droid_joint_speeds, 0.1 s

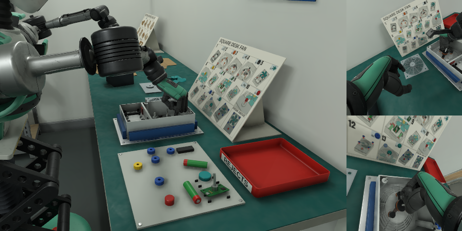R joints 115 18 -109 94 64 -85 111, 576 -30 38, 1 1 -100, 85 -52 0, 0, tips 20 43 80, 18 44 123, 6 43 74, -10 41 66, -22 39 60. L joints 137 89 -107 129 91 -63 43, 462 243 171, -3 -30 -95, -100 10 0, 28, tips 15 -17 124, 15 -76 125, 7 -44 74, -10 -40 66, -21 -39 60. Torso joints 163. Base. Camera 288 -856 433, 29 86 -42, 95 -31 2

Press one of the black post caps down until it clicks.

[0.21, 0.08, -0.01, 0.15, 0.13, 0.07, -0.09, 1.00, 0.000, 0.000, 0.000, 0.000, 0.000, 0.000, 0.000, 0.000, 0.000, 0.000, 0.000, 0.000, 0.000, 0.000, 0.000, -0.01, 0.02, -0.01, 0.03, -0.02, 0.01, 0.01, 0.71, 0.000, 0.000, 0.000, 0.000, 0.000, 0.000, 0.000, 0.000, 0.000, 0.000, 0.000, 0.000, 0.000, 0.000, 0.000, 0.008, 0.000, 0.000, 0.00]
